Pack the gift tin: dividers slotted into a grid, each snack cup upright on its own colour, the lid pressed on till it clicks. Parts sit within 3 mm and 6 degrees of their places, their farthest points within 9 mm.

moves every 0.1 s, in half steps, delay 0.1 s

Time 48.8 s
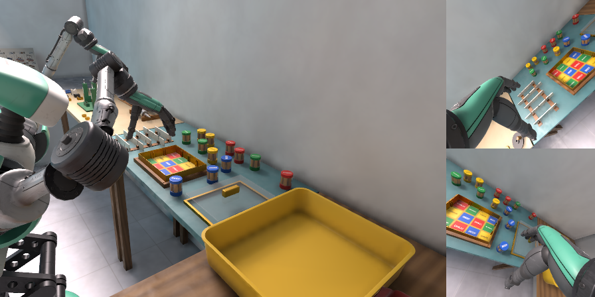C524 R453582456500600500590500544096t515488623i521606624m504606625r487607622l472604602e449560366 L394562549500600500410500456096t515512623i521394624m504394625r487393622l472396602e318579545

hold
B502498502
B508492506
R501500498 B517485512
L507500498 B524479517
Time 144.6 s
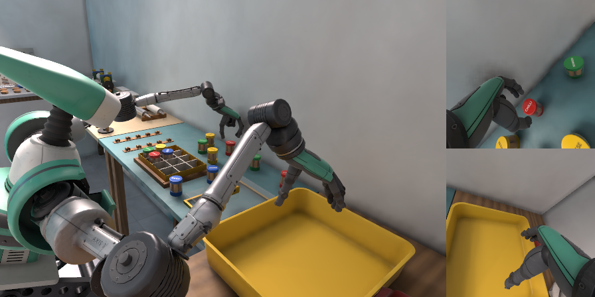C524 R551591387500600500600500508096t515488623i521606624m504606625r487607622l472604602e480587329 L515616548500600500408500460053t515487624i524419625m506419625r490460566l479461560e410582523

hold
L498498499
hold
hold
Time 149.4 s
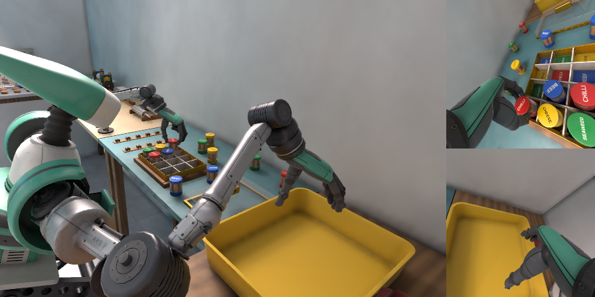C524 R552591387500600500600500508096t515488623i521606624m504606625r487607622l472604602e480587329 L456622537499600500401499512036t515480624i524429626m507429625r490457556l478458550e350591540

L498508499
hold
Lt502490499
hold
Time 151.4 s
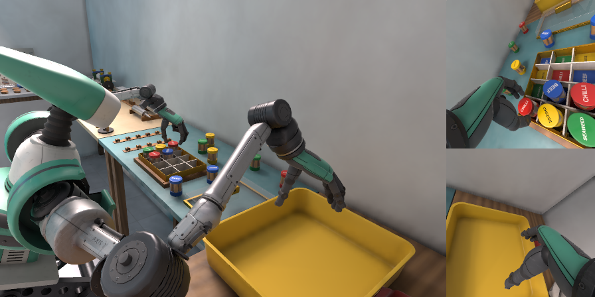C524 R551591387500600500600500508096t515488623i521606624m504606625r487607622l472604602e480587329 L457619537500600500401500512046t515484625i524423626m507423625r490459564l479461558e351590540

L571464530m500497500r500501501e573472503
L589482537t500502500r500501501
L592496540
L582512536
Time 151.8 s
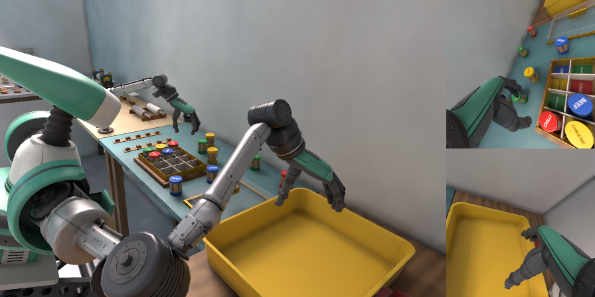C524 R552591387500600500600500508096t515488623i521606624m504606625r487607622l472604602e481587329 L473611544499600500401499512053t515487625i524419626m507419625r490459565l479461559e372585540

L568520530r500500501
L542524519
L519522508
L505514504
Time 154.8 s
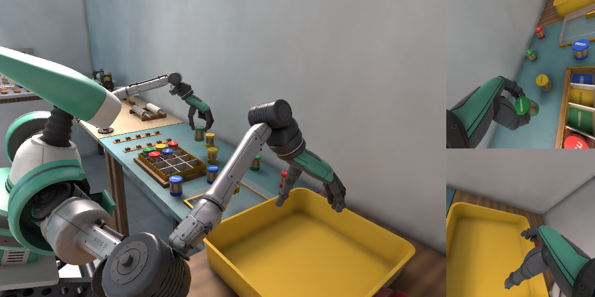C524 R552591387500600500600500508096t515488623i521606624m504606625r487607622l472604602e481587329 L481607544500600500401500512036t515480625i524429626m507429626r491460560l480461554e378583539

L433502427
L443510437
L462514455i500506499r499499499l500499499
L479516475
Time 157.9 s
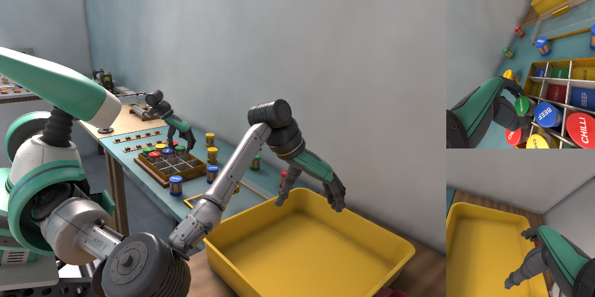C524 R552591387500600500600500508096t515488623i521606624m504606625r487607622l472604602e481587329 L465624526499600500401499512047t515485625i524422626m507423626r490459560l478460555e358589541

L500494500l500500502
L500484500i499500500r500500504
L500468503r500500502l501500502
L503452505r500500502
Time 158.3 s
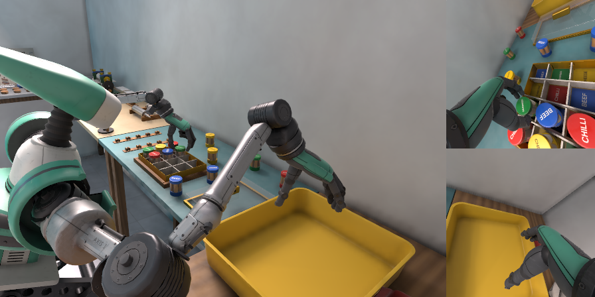C524 R552591387500600500600500508096t515488623i521606624m504606625r487607622l472604602e481587329 L465620526499600500401500512047t515484625i524422626m507423626r490460564l478460557e359589541

L513448521500498500500t500503500i500497500m499496500l500500502
L530456548500494500500r500500501l500500502
L545470568500488500500e544482497
L552484579501484498500e545484496
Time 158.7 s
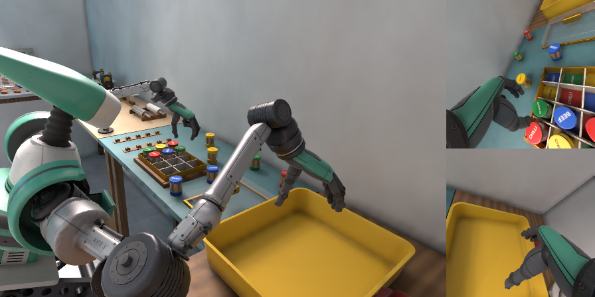C524 R551591387500600500600500508096t515488623i521606624m504606625r487607622l472604602e481587329 L470612533500600500400500509052t515486625i524420626m506419626r490460566l478460559e363586541

L552494582501482498500e554490495
L552500585500482500500l500501500e556494492
L554502586501482498500
L555504584503482500500
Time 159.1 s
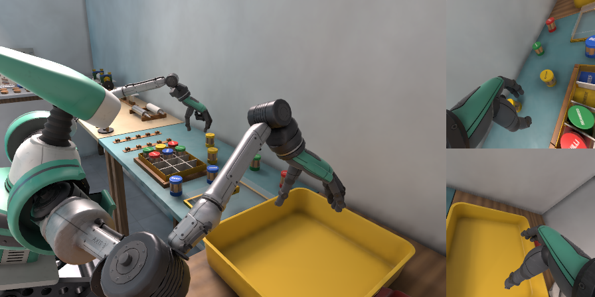C524 R552591387500600500600500508096t515488623i521606624m504606625r487607622l472604602e480587329 L483610554500600499400500494053t515487625i524419626m506419626r490460566l478461559e379583539

L550510578503484500500
L543518567501488498500
L530524548
L517522527
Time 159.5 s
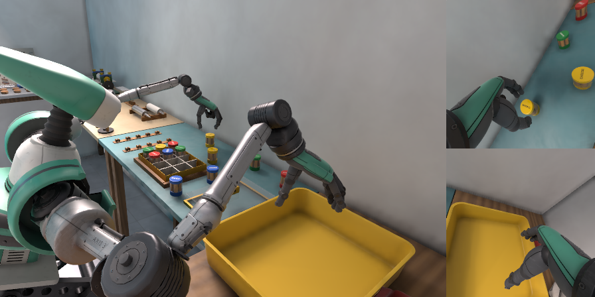C524 R552591387500600500600500508096t515488623i521606624m504606625r487607622l472604602e480587329 L492613567499600499401499486053t515487625i524419626m506419626r490460566l478461559e390584536

L507516511
hold
hold
hold
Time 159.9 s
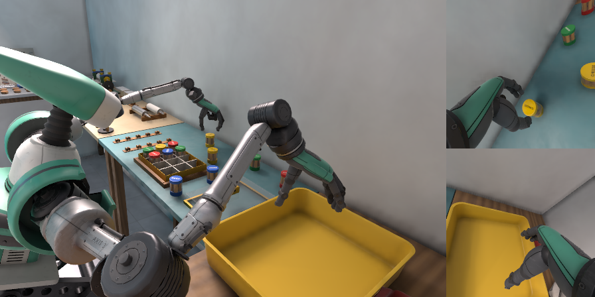C524 R552591387500600500600500508096t515488623i521606624m504606625r487607622l472604602e481587329 L493616569500600500401500486053t515487625i524419626m506419626r490460566l478461559e394585534

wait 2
L500508500
L501518498
L501530498
L500536500t500497500i500503500m500503500
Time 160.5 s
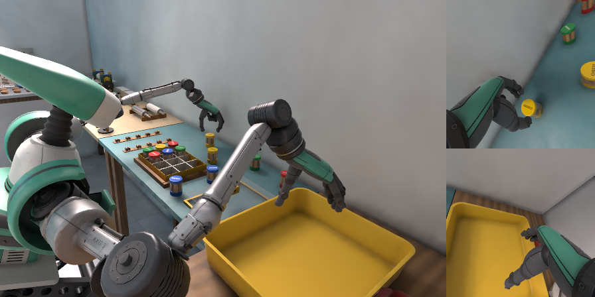C524 R552591387500600500600500508096t515488623i521606624m504606625r487607622l472604602e481587329 L494619569500600500401500486053t515487625i524419626m506419626r490460566l478461559e393587535

L500530500t500495500i500505500m500506500e495506503
L500518500i500505500
L498508499t500495500i500506500m500506500
Lt500496500i500506500m500506500
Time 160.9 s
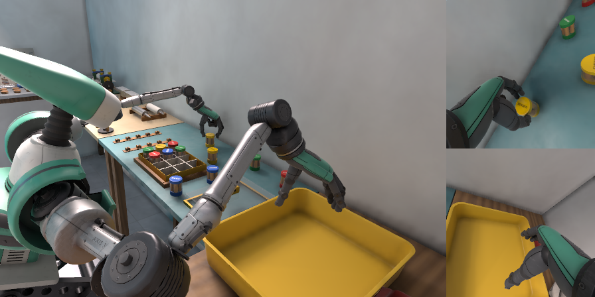C524 R552591387500600500600500508096t515488623i521606624m504606625r487607622l472604602e480587329 L494624569500600500401500485045t515483625i524424626m506424626r490460566l478461559e392588535

L500500500t500496500i500506500m500506500
Lt500499500i500506500m500506500
Lt500496499i500502499m500502499
Lt500491498i500503499m500502498r500500498l501499499
L500498500t501487498i499503499m500503498r500500497l501499497
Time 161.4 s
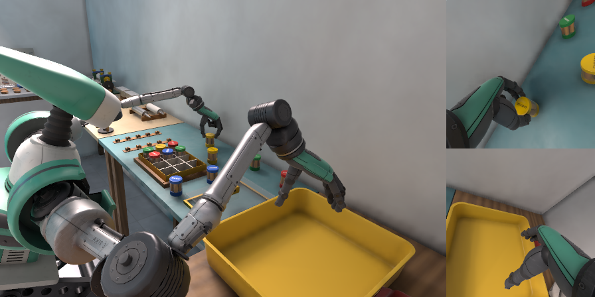C524 R552591387500600500600500508096t515488623i521606624m504606625r487607622l472604602e480587329 L494625569500600500401500485037t515482625i524430626m506430626r490460566l478461559e392588535

L500486500i499505499
L498470499i499506499m500506499r500500497l501500497
L498444496r500500497
L496424489l500500498
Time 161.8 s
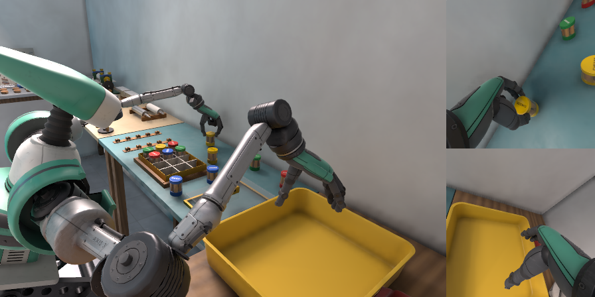C524 R552591387500600500600500508096t515488623i521606624m504606625r487607622l472604602e480587329 L494622569500600500401500486036t515480624i524429626m506429625r490460563l479460556e393587535

L485422464500502500500r500500497l500500498
L475436436500506500500
L466458415500512500500m500505498r500499497l500499498e445482517
L462480401500516500500e439492517
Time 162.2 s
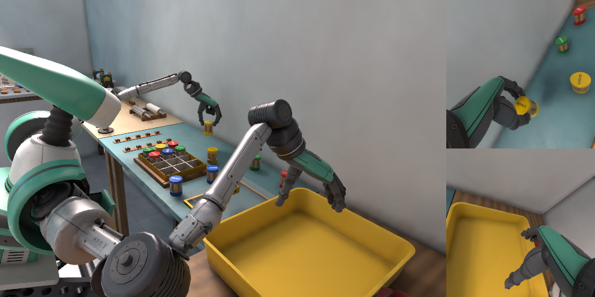C524 R552591387500600500600500508096t515488623i521606624m504606625r487607622l472604602e480587329 L490606559500600500401500489036t515480624i524429626m506429626r490460559l479460554e386581536

L462494396499516502500e444498514
L462500396499518502500r499499498l500499498e453498510
L462502396499518502500
L462502396497516500500
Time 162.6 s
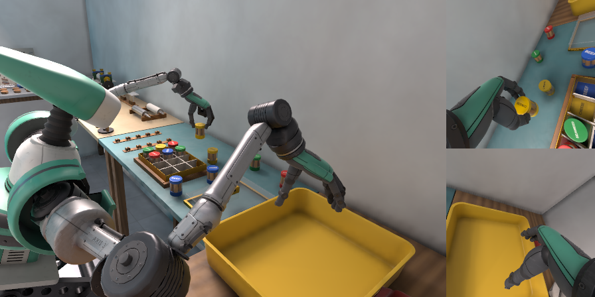C524 R552591387500600500600500508096t515488623i521606624m504606625r487607622l472604602e481587329 L481604537500600501400500501036t515480624i524429626m506429625r490459557l478459552e375580539

L465504404497514500500r500498499
L471510416499512502500
L479516441
L488516467
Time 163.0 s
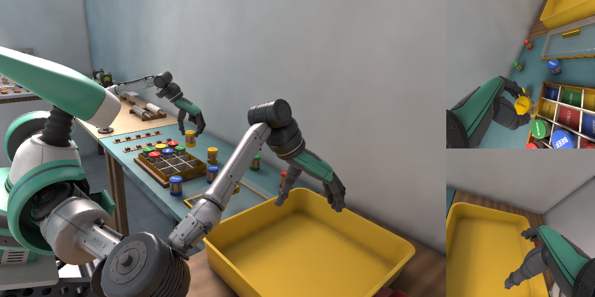C524 R551591387500600500600500508096t515488623i521606624m504606625r487607622l472604602e481587329 L474606517500600501401500511036t515480624i524429626m506429625r490457555l478459551e371581540

L495510488
hold
hold
hold
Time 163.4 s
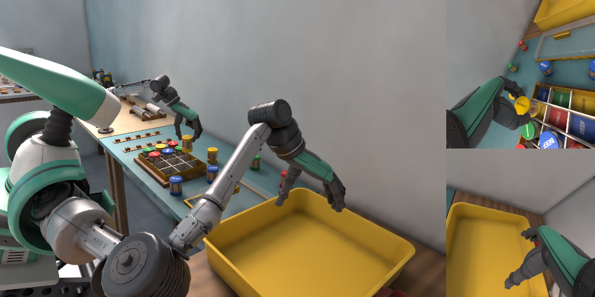C524 R552591387500600500600500508096t515488623i521606624m504606625r487607622l472604602e481587329 L473608515499600500401499511036t515480624i524429626m506429625r490457555l478459551e370582540

hold
L500510497
L500522497
L501542498
L500556500e489516504
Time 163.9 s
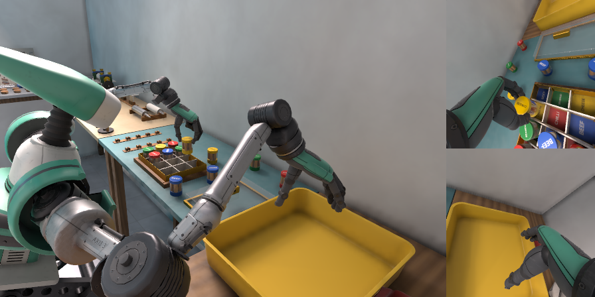C524 R552591387500600500600500508096t515488623i521606624m504606625r487607622l472604602e481587329 L473611515499600500401499511036t515480624i524429626m506429625r490457555l478459551e370584540

L500556500e490510502
L500542500
L498530499
L498520499
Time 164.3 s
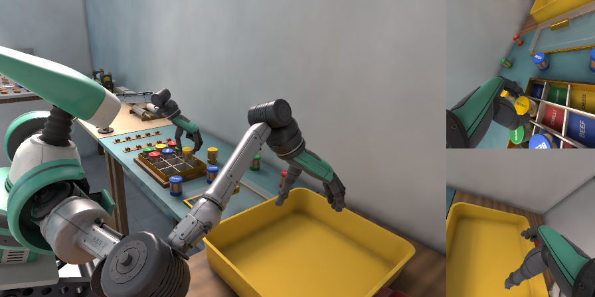C524 R552591387500600500600500508096t515488623i521606624m504606625r487607622l472604602e480587329 L473622515499600500401499511036t515480624i524429626m506429625r490457555l478459551e368586541

L500508500
hold
hold
Lt500492499i500504499m500503499
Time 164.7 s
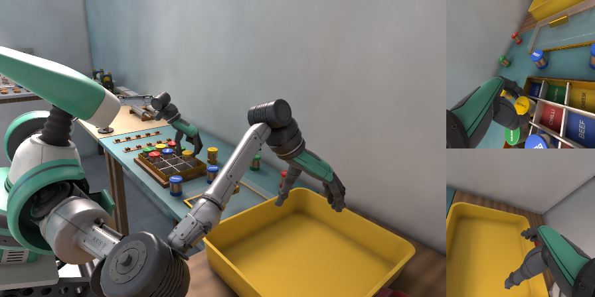C524 R552591387500600500600500508096t515488623i521606624m504606625r487607622l472604602e480587329 L473624515499600500401499511036t515480625i524429625m506429625r490457555l478459551e368587541

Lt500497500i500501500m500501500
Lt500501500i500499500m500499500
Lt500501500i500499500m500499500
Lt500502500i500498500m500498500
Lt500502500i500497500m500497500
Lt500504500i500496500m500496500
Lt500502500i500496500m500496500r500501502l500501501
Lr500504504l500502505
Lt500499500r500501505l500501504
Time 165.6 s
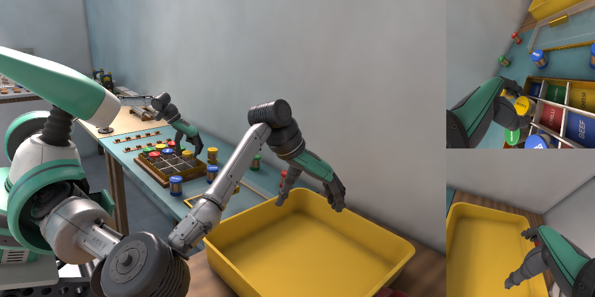C524 R552591387500600500600500508096t515488623i521606624m504606625r487607622l472604602e480587329 L473624515499600500401499511046t515485625i524424626m506424625r490457556l478459551e368587541

Lr500501503
L500490500r500499505l501501504
L500478500l501501504
L503460497l501501504
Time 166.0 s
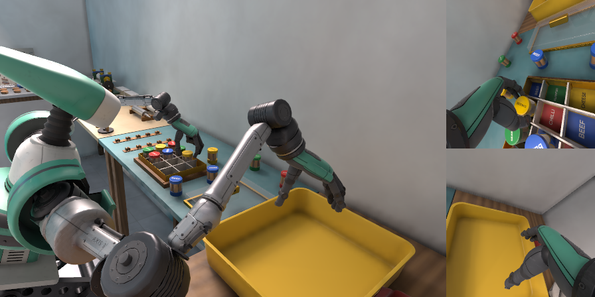C524 R552591387500600500600500508096t515488623i521606624m504606625r487607622l472604602e480587329 L473623515499600500401499511046t515484625i524423626m506423625r490459561l478460556e368586541

L508446491t500502500i500498500m500498500r500500502
L524448471t500503500i500496500m500496500
L544462450r500501501
L556476435r500501501e567472482
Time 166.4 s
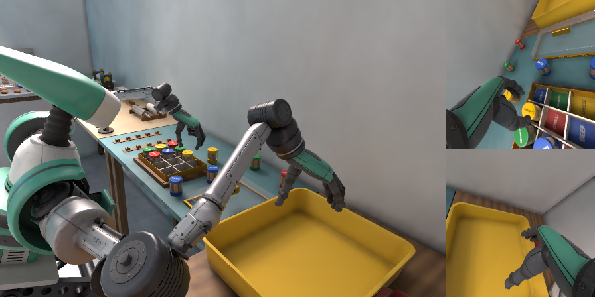C524 R551591387500600500600500508096t515488623i521606624m504606625r487607622l472604602e480587329 L477613510499600500401499511050t515486625i524420626m506420625r490459565l479461559e376582539

L563488430501500498500e572472476
L566498427e575480472
L563504427e574484467
L554514438
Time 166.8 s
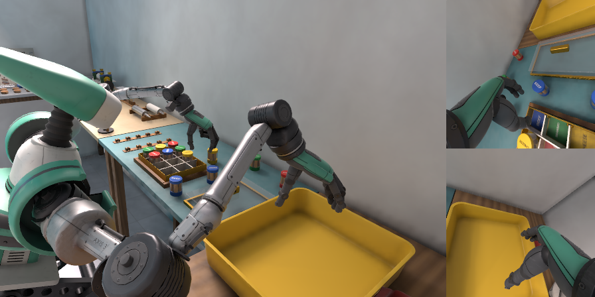C524 R552591387500600500600500508096t515488623i521606624m504606625r487607622l472604602e481587329 L489611497499600500401499511053t515487625i524419626m506419625r490460566l479461560e389578535

L544520450
L527524470
L513518487
L503510497
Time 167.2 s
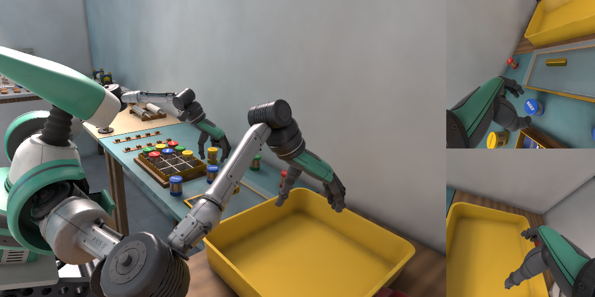C524 R552591387500600500600500508096t515488623i521606624m504606625r487607622l472604602e480587329 L498615486499600500401499511053t515487625i524419626m506419625r490460566l479461560e400577529

hold
L497500500
hold
hold
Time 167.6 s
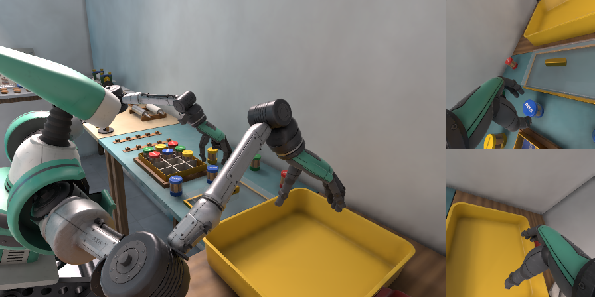C524 R552591387500600500600500508096t515488623i521606624m504606625r487607622l472604602e480587329 L499616485500600500401500511053t515487625i524419626m506419625r490460566l479461560e400578529

hold
L500508500
L500518500
L498530499
L498534499t500497500i500503500m500503500
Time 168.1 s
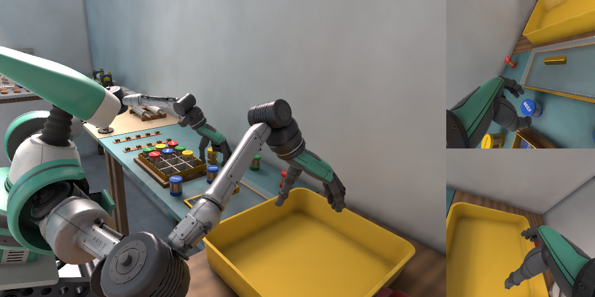C524 R552591387500600500600500508096t515488623i521606624m504606625r487607622l472604602e480587329 L499620485500600500401500511053t515487625i524419626m506419625r490460566l479461560e400580530

L500530500t500494500i500505500m500505500
L500520500i500505500m500505500
L500510500t500495500i500506500m500505500
Lt500496500i500506500m500505500
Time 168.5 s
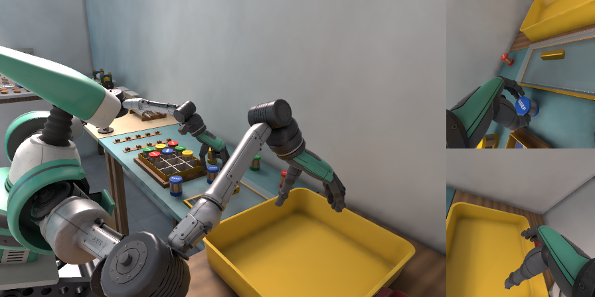C524 R552591387500600500600500508096t515488623i521606624m504606625r487607622l472604602e480587329 L499625485500600500401500511042t515481625i524425626m506424625r490460566l479461560e400582530

Lt500496500i500506500m500505500
Lt500500499i500501500m500505500
Lt500498499i499502499m500501499
Lt501493499i499504499m500502499r500500499l500500499
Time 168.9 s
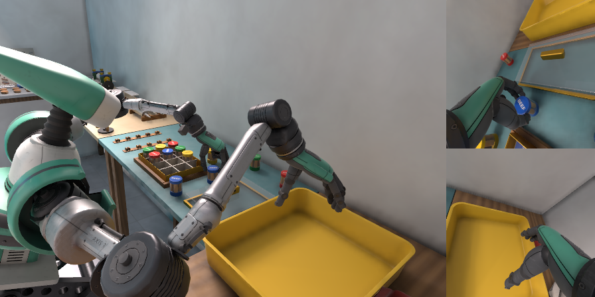C524 R552591387500600500600500508096t515488623i521606624m504606625r487607622l472604602e480587329 L499625485500600500401500511038t515481625i524428626m506428626r490460566l479461560e400582530

L498498499t501487498i499506499m500503499r500500497l501500497
L498488499m500504499e498490499
L500474500r500500497e497484497
L500454500r500500497l501500497e498482496
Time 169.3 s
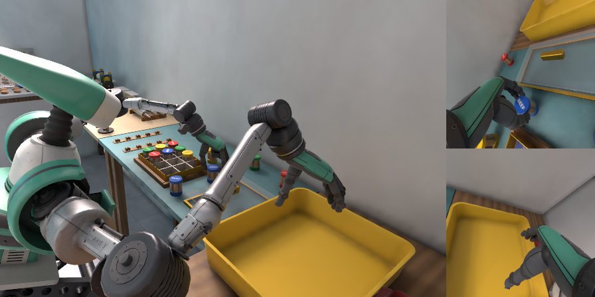C524 R552591387500600500600500508096t515488623i521606624m504606625r487607622l472604602e481587329 L499623485500600500401500511036t515479624i524428626m506428625r490460563l479461557e400580530

L496434502e497476495
L486426514m500505499r500500497e487476500
L473424530r500500497l500500498e470476509
L454448550e451490522
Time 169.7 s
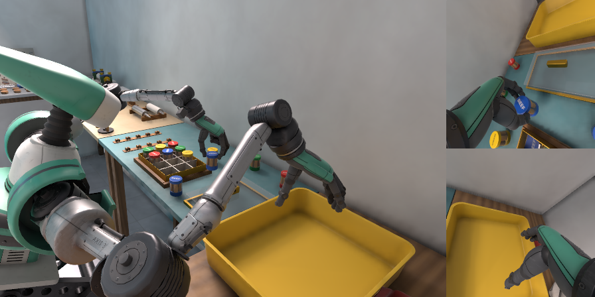C524 R552591387500600500600500508096t515488623i521606624m504606625r487607622l472604602e480587329 L496608489500600500401500511036t515479624i524428626m506428625r491460559l480461554e397575530

L439474561e432504532
L441496562t500490498r499499498l500499499e433514530
L451508553e444516524
L468516533
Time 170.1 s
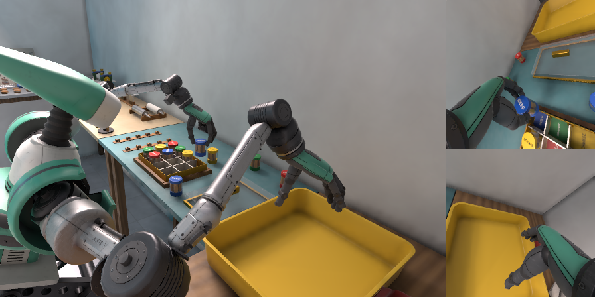C524 R551591387500600500600500508096t515488623i521606624m504606625r487607622l472604602e481587329 L485605500500600500401500511036t515479624i524428626m506428625r490460558l479461552e386576535

L484516516r500499499l500499499
L495508506
hold
Lr500498499l500499499
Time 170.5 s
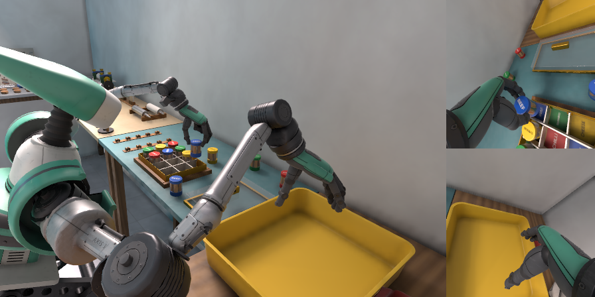C524 R552591387500600500600500508096t515488623i521606624m504606625r487607622l472604602e481587329 L482608504500600500401500511036t514479624i524428626m506428625r490459557l478459551e381579537

hold
hold
L498510499
L498522499
L497542500
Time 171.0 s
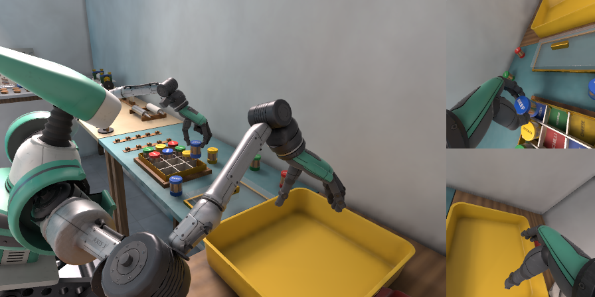C524 R552591387500600500600500508096t515488623i521606624m504606625r487607622l472604602e481587329 L482609504500600500401500511036t514479624i524428626m506428625r490457556l478458551e381579538

L497556500
L498556499
L500546500e495512503
L500530500
